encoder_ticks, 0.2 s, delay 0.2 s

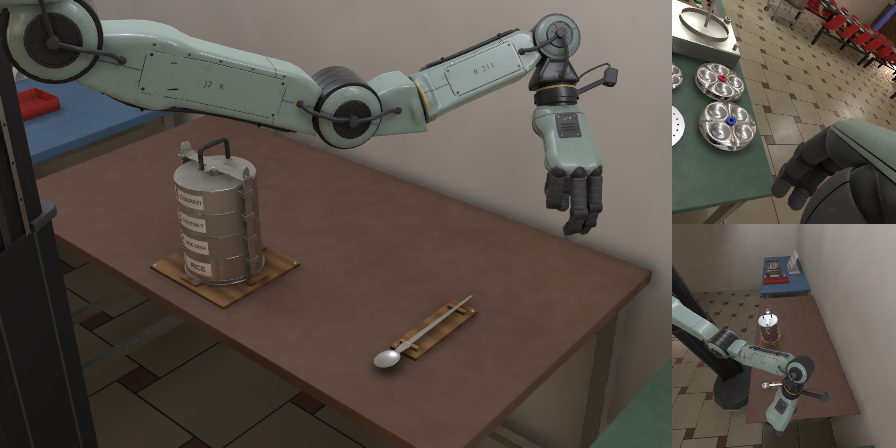R joints -36 61 45 -36 -111 92, 721 319 351, -2 4 -100, 38 -93 -4, 47, tips 19 23 148, 31 89 150, 8 90 150, -13 49 79. Torso joints 753. Base. Camera 740 -904 999, -27 83 -49, 95 30 -2
1643,2748,2556,1638,787,3091,47,19,23,148,31,89,150,8,90,150,-13,49,79,753,0,0,2048

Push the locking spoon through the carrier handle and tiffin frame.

1627,2626,2725,1637,784,3015,47,19,23,148,31,89,150,8,90,150,-13,49,79,753,0,0,2048
